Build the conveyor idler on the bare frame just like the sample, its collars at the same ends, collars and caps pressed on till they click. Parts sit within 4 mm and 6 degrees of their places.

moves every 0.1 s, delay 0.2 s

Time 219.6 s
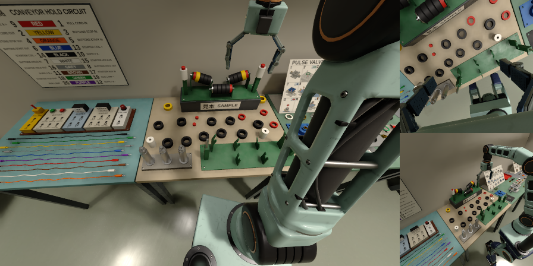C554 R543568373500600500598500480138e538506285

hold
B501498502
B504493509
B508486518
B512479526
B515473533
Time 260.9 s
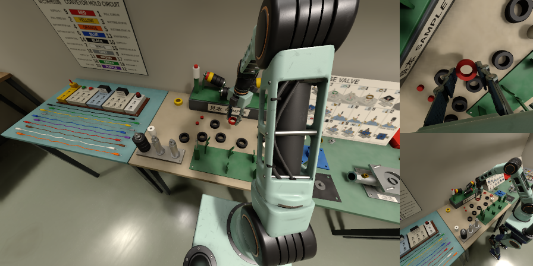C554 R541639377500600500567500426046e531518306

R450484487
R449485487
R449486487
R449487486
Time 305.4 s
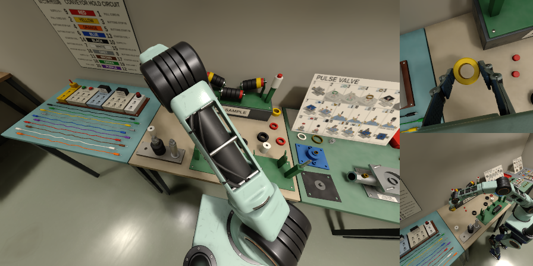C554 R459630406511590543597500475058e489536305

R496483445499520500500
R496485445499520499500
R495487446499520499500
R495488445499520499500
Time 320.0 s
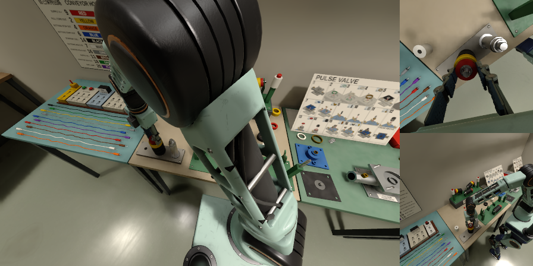C554 R445629337500600500581500441046e496515281

R500493499
R500492499
hold
hold
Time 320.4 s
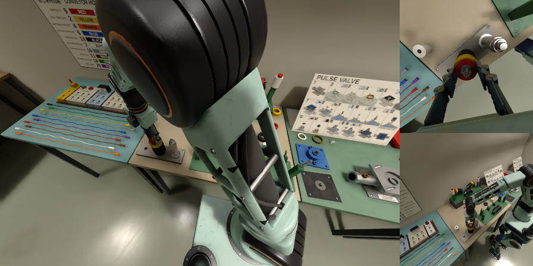C554 R446627336500600500581500441046e497514279

hold
R500501500
R500504500500500500538
hold
hold
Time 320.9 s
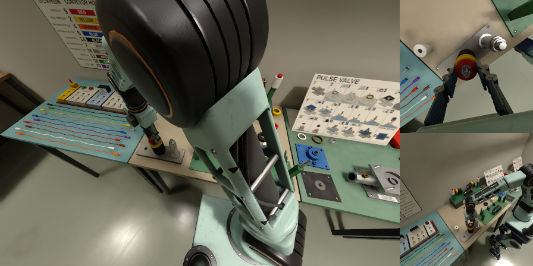C554 R445628336500600500581500441046e497515280

hold
hold
hold
R500501500501500500500
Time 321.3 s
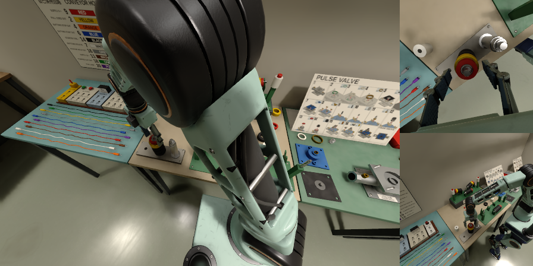C554 R445628337500600500581500441083e497515280

R500503500503503498500
R500505500505506496500
R499507500507509494500
R500508501508511492500
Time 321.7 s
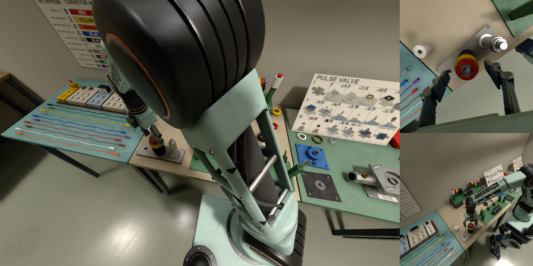C554 R445628337501600501580500440084e496515279

R499509501509512491500
R499509501509512491500
R499509500509512491500
R500508500508511490500
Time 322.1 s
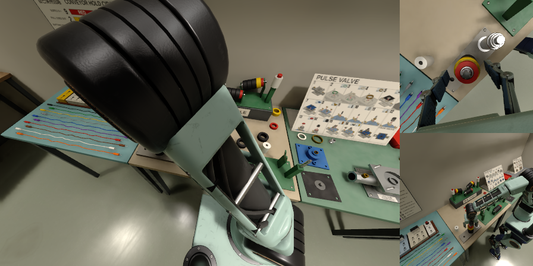C554 R445632337513598512569499428084e489518275

R500509500508512489500
R499509500507512489500
R499509500507512489500
R500509500506512489500
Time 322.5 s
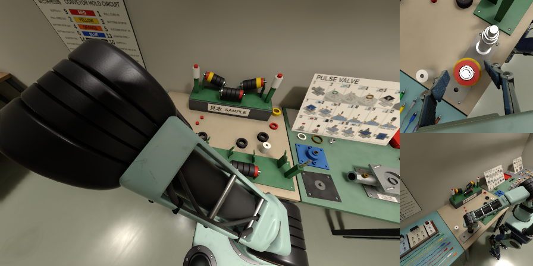C554 R445636337531593520555500417084e478525270

R500509500505511489500
R500509500505512488500
R500509500504512488500
R500509500504512488500
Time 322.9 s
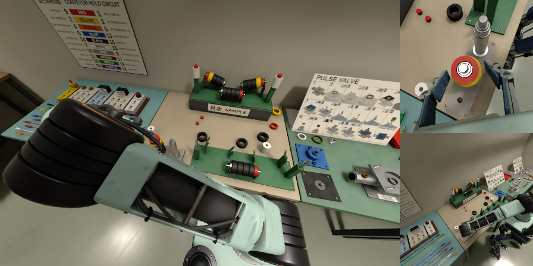C554 R445640337549584521539500408084e466538270

R500509500503512488500
R500508500502511488500
R500507500502509490500
R500505499501507493500
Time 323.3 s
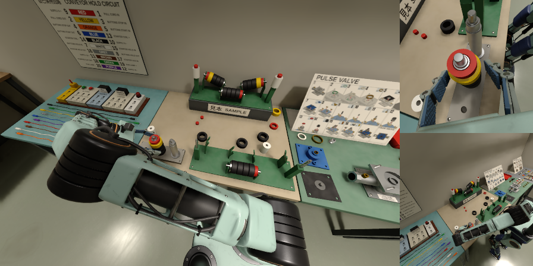C554 R445643337567573514521500402084e458555274

hold
R500501500500501499500
hold
hold
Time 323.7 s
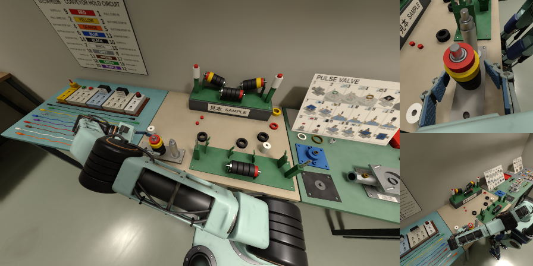C554 R445646336576565508511500401084e455568279

R500501500
R500502500500500500460
R500502500500500500460
R500501500500500500460
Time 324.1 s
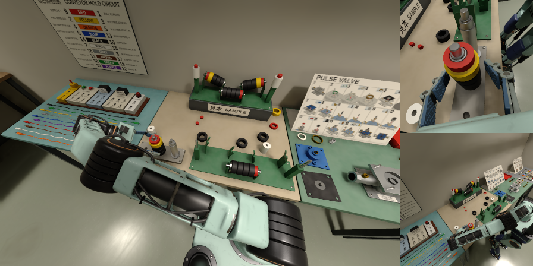C554 R445646337576564508511500401084e455568280

R500500500500500501460
R500500500500500500460
R500500500500500500490
R500500500500500500490
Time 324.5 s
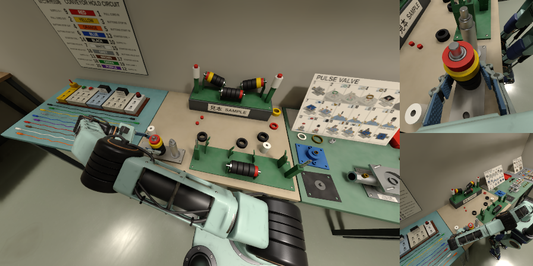C554 R445646337576564508510500401059e455568280

R500500500500500500490
R500498500
R500490500
R501481502
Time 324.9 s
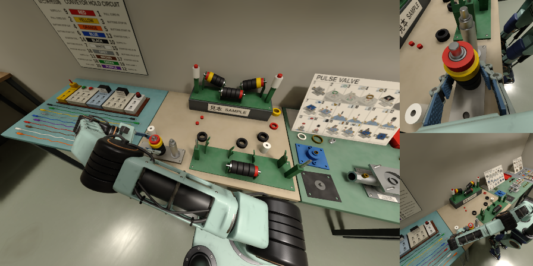C554 R445646336576564508510500401058e455569280

R504478509500500502500
R508479519500501504500
R519479529499502507500
R530479533499503510500
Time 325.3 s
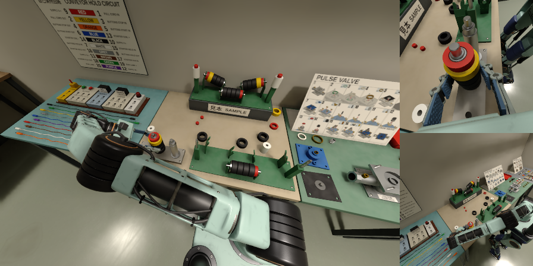C554 R446641338575566508511500401058e456564280

R539479529500504512500
R545480523500503513500
R548483516500503513500
R549485510500503512500
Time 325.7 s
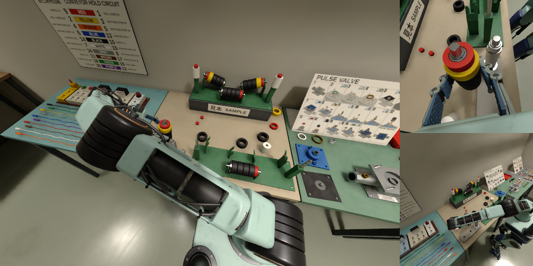C555 R457633351565576504506500400058e465549285

R551485507500503511500
R553486504499504512500
R553488501499504512500
R552489499500503511500
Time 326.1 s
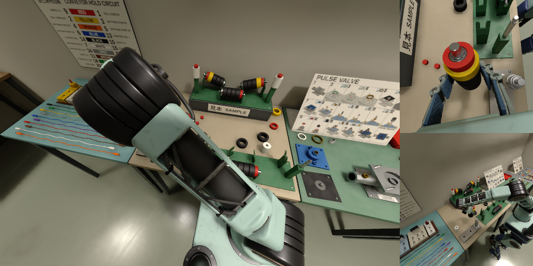C554 R479627357549587501502500400058e481529285

R551490496501503511500
R553491494501503512500
R554492492500503512500
R553493491500504512500
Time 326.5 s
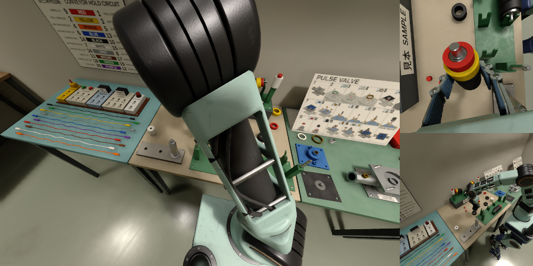C554 R503623357531595499497500400058e500514283

R551494489501504512500
R551495488501503511500
R551496486501503511500
R550497485501503512500
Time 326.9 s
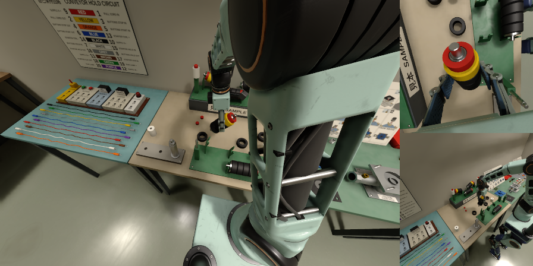C555 R526621353512599499491500400058e519506279

R550498482502503512500
R549500480502503511500
R548503478502503510500
R546506474501503511500
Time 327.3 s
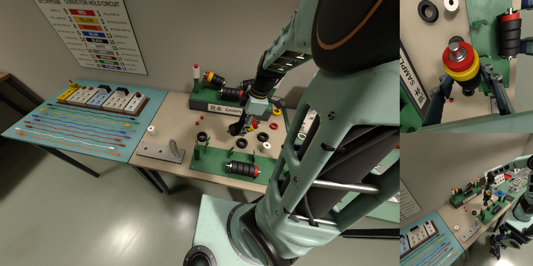C554 R549621347492600501487500401058e532503276

R541510469501503511500e514505518
R534514466502503511500e516507520
R520515470502502507500e515507513
R508513477501501503500
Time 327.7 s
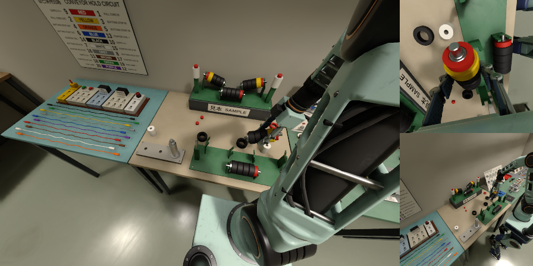C554 R569625336475597505482500402058e539504281

R500507486
R500501495499500500500
hold
hold
